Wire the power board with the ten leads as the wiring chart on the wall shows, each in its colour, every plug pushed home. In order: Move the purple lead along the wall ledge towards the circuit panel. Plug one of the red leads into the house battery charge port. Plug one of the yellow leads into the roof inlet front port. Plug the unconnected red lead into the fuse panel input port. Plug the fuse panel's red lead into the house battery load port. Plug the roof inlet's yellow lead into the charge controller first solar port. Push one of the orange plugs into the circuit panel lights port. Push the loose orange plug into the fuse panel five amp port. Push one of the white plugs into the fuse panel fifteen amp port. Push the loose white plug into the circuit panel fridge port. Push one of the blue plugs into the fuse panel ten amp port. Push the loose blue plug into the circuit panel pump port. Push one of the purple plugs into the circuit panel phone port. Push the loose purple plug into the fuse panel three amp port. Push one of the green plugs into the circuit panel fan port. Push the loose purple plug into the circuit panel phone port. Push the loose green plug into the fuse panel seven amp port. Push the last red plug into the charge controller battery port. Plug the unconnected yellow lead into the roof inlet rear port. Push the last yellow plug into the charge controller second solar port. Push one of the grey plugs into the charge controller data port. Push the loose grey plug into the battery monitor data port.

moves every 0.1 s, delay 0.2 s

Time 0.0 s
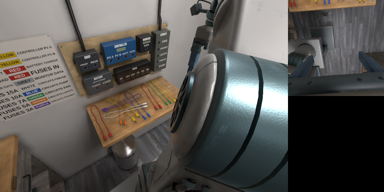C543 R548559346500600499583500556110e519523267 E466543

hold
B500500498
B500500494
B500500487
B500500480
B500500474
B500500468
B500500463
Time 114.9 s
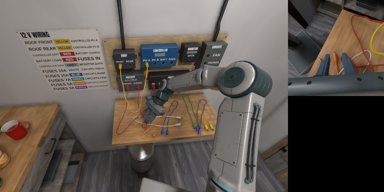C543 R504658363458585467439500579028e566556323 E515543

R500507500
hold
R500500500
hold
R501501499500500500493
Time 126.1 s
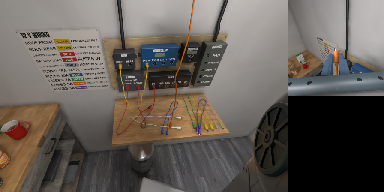C543 R524498365424522561562500578012e535522258 E515543

R496515506499503498500
R495521508498503498500
R495525510498504498500
R495527510498504498500
R495528510498505497500e485503498
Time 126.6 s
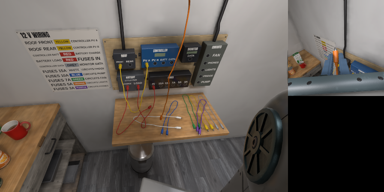C543 R522504368426525563565500576012e531523257 E515543

R497529510497506497500e485503499
R504533510495507496500e487502499
R513537509494508495500e490502500
R522540508493510494500e491502501
R526542507492511493500e493502502
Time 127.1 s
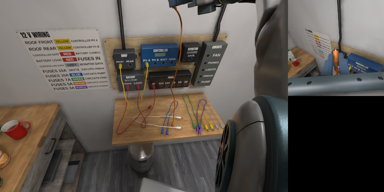C543 R521520373434532568572500569012e525524256 E515543

R527542506491511493500e495501503
R528542506491511493500e497501505
R529542507491511494500e500500507
R530541509491510495500e505499509
R531540512491509495500
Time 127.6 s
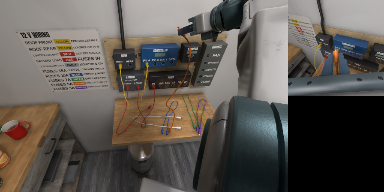C543 R534542377452549573584500554012e522525257 E515543

R533539515491509495500
R533536517492508496500
R532533518493507497500
R530530517494506498500
R529527517495506498500
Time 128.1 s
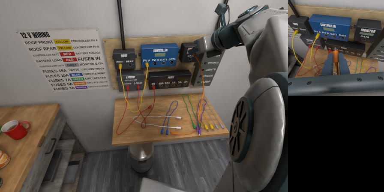C543 R551563384469564570592500540012e534523262 E515543

R529528519495506498500
R529533522494506498500e537511525
R532537522493506498500
R535538522493507498500
R536538522493507498500
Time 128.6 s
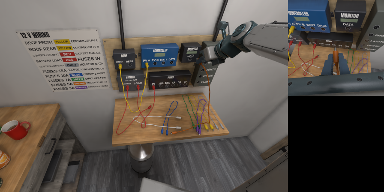C543 R567580394479572566595500530012e567526269 E515543

R536539523492507498500
R537540523492508498500
R534538523493507498500
R527532524494506499500
R517525525496504499500
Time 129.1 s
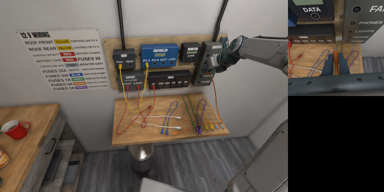C543 R586601406489581557598501518012e580535287 E515543

R509518526498502499500
R503510523499501499500
R499505518
R498502512
R499500507
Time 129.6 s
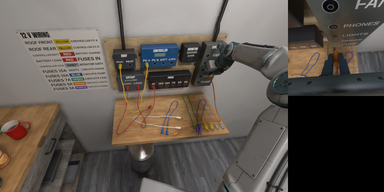C543 R594613419494585552599500512012e584547304 E515543

hold
hold
hold
hold
hold
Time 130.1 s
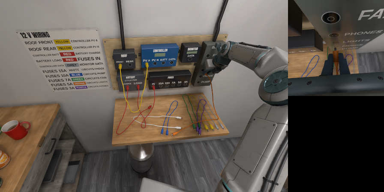C543 R594613423494585552599500511012e584549307 E515543

hold
R500500503
R501501506
R501501507
R500500506
R499500506
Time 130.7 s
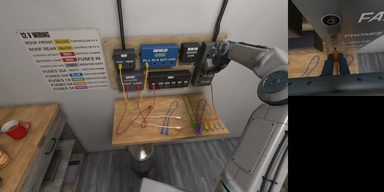C543 R594613424494585552599500512012e584550308 E515543

R499500506
R499500507
R499500508501500500500
R499500509
R499500509503500500500
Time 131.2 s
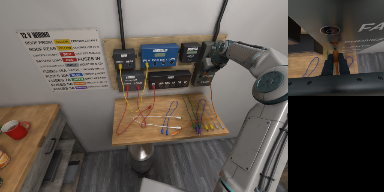C543 R594614427494586551599500511012e583552311 E515543

R500500510
R500500510
hold
hold
R500500502501501500500
